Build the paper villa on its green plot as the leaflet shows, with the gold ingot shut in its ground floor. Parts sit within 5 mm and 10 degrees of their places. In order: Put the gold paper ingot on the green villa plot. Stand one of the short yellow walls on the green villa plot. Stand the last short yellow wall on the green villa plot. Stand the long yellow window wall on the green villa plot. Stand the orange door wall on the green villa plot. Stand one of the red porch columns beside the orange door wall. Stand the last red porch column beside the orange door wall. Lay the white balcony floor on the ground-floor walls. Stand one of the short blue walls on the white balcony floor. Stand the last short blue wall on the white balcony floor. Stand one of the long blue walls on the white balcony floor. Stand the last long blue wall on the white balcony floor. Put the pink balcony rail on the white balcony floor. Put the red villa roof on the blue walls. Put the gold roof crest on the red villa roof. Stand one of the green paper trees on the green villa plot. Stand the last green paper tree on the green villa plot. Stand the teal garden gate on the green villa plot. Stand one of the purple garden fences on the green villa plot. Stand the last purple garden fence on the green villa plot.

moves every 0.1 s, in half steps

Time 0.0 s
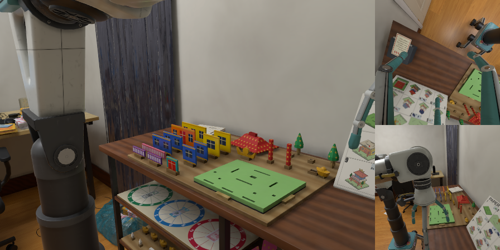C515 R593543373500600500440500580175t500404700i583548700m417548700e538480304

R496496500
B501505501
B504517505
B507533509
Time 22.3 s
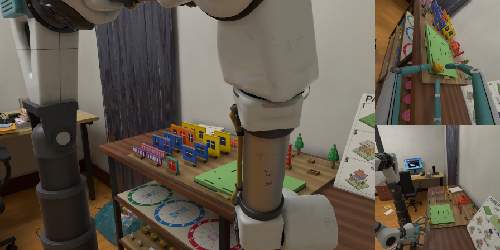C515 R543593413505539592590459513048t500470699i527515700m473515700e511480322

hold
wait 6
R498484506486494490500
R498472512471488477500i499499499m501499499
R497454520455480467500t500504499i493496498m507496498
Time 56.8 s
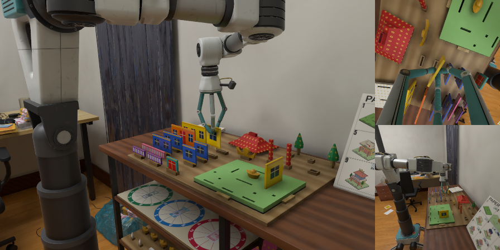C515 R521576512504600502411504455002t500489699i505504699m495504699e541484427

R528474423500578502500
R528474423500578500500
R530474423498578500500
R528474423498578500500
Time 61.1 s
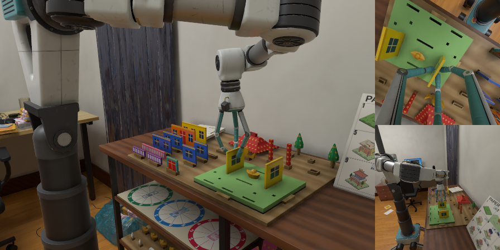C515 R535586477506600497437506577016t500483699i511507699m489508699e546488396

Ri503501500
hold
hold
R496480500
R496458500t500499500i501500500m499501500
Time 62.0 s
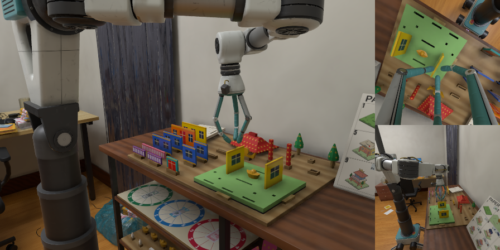C515 R534571478506600497436506576021t500483699i515508700m485509699e546482395

R466416577498458502500e500462568
R455458605498442502500
R449494625498430502500
R447508633500426502500
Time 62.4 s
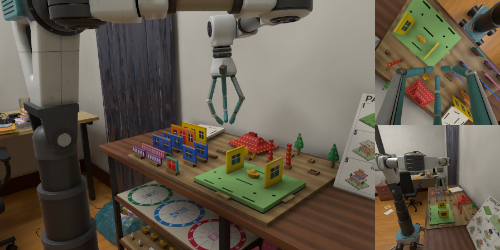C515 R529562493505600498417506555022t500482699i515508700m485509699e545477409

R444516635500424502500
R443520633500424502500
R445520633500424502500
R447520633502424500500
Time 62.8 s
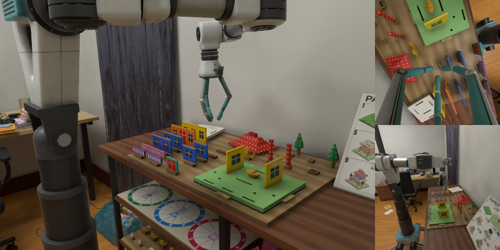C515 R520565515504600499401504515022t500482699i515508700m485509699e539480431

R447520631502426500500
R445520631502426500500
R445520633502424500500
R445520631502424500500
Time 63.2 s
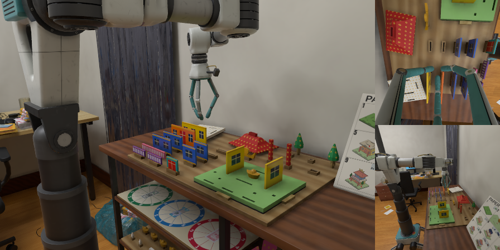C515 R511568537503600500404503472022t500482699i515508700m485509699e529484451

R449522623502428498500
R453526609502436498500
R466530579504454498500
R479532547504472498500
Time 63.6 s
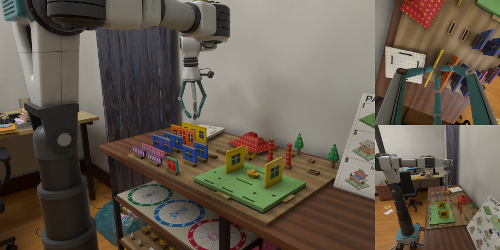C515 R504573556503600501421503439022t500482699i515508700m485509699e514487467

R491524520
R498514506
R498508500
R498504498500500500500
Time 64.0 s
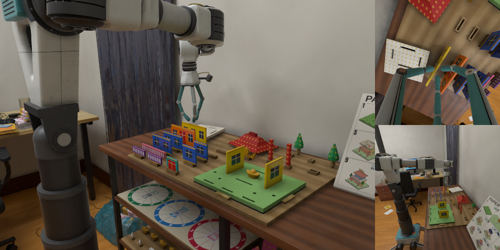C515 R503576559503600503424505435022t500482699i515508700m485509699e512489469

hold
hold
R496498500
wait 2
R496510500
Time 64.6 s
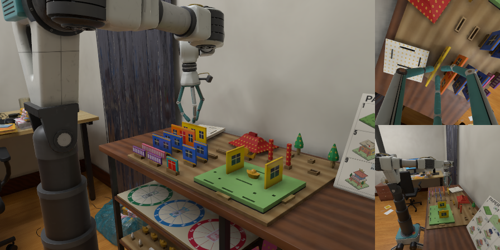C515 R503577559503600503424504435022t500482699i515508700m485509699e512489469

R496522500
R498538500
R498544500
R498540500
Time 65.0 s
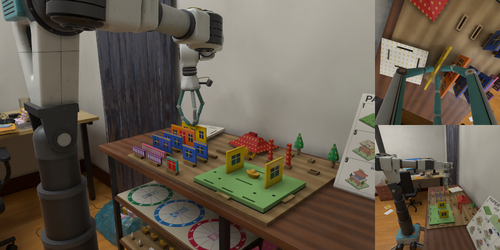C515 R503582559503600503424504435022t500482699i515508700m485509699e510492469

R496532500
R496518500
hold
hold
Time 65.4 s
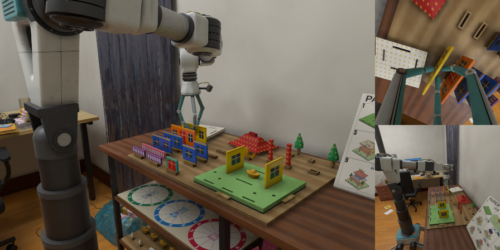C515 R503586559503600503424504435022t500482699i515508700m485509699e509495470

Rt500502500i497499500m501499500
R498500500t500504500i496498500m503498500
Rt500504500i496498500
Rt500504500i496497500m503498500
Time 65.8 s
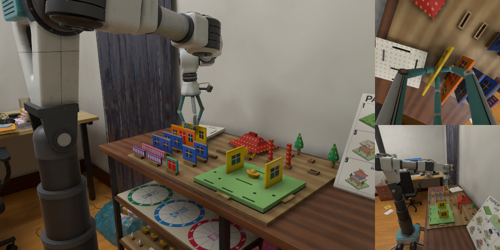C515 R503587559503600503424504435014t500486699i511506700m488507699e509495470

Rt500504500i496497500m503498500
Rt500504500i496497500m503498500
Rt500501500i495497500m503498500
Rt500499500i495497499m503498500
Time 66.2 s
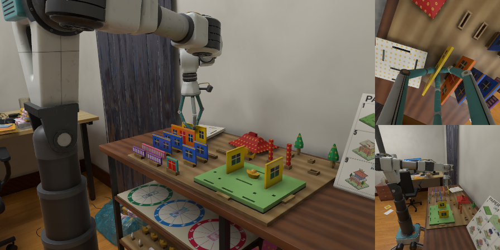C515 R503587559503600503424504435008t500488700i507505700m491505699e509495470

Ri494496499m504498500
Rm504498500
Rm504498501
Rm504497500
Rt500504499i495497498m503498498
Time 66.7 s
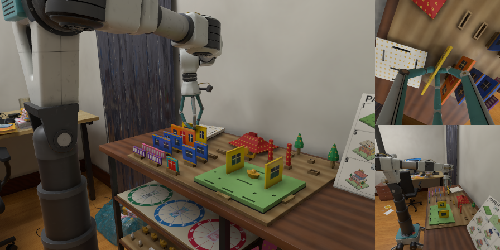C515 R503587559503600503424504435004t500486700i505503700m494503701e509495470

Rt500508497i490494495m508495495
Rt500510497i488493495m510494495
hold
Ri489493495
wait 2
R496482500
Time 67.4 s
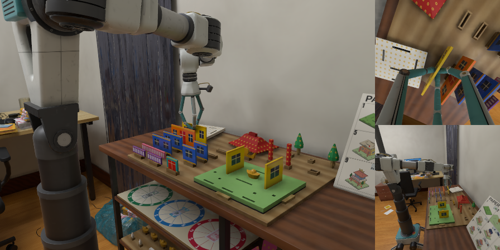C515 R503587559503600503424504435002t500488699i504503700m495503699e509495470

R498464496
R508448482
R521444463
R542456431
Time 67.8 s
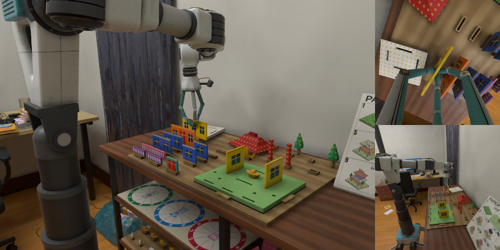C515 R504580557503600503424505435002t500488699i504503700m495503699e513491467

R560470406
R573482386
R575488380
R575488378
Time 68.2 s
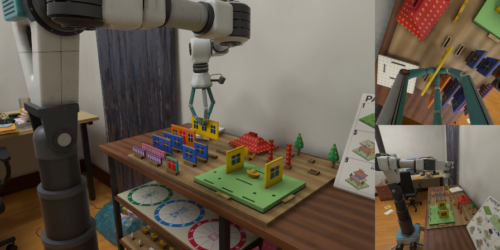C515 R515576540504600504424505435002t500488699i504503700m495503699e528488451

R575488380
R575488380
R573488380
R573488380
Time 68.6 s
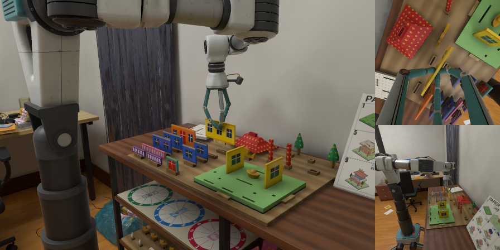C515 R528575520503600504424505435002t500488699i504503700m495503699e539486431

R575488380
R575488382
R575488382
R575488382
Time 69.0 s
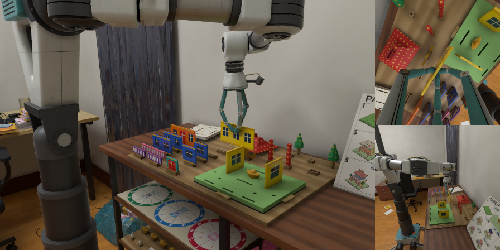C515 R541573500503600503424505435002t500488699i504503700m495503699e545484410

R573490382e509488382
R569494386e503490388
R561502394498500500500e499492402
R542520413
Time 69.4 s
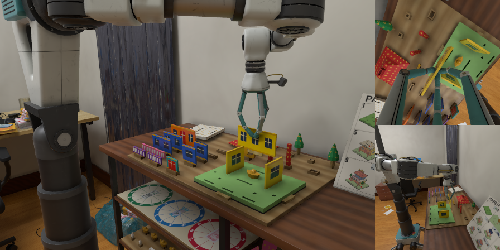C515 R554572481503600503424505435002t500488699i504503700m495503699e546482391

R524534433
R505540456
R495534474
R490524488
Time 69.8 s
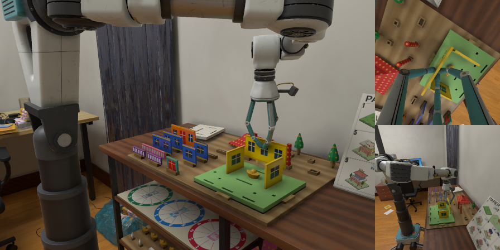C515 R557579471503600503424504435002t500488699i504503700m495503699e545484384

R492514496
R496508500
hold
hold
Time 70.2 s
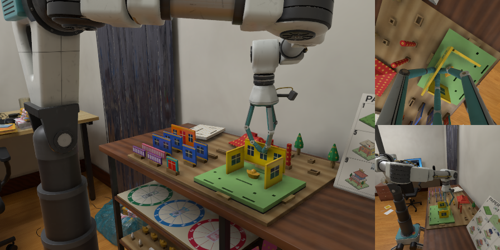C515 R556581471503600503424504435002t500488699i504503700m495503699e545485383

hold
R496500500
hold
hold
hold
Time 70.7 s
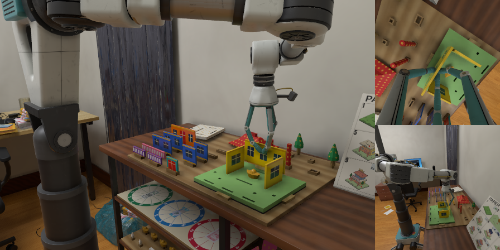C515 R556581471503600503424504435002t500488699i504503700m495503699e545485383

R492498498500500498500
R488500494
R486502492500498496500
R488504492
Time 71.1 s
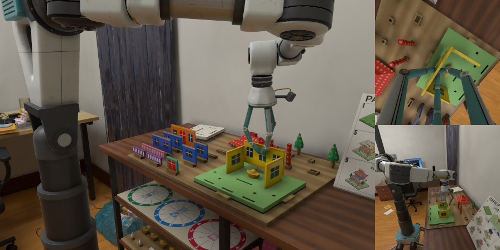C515 R555582470505600503425505434002t500488699i504503700m495503699e545485383

R490506494
R494506498
R498508498
R498508500
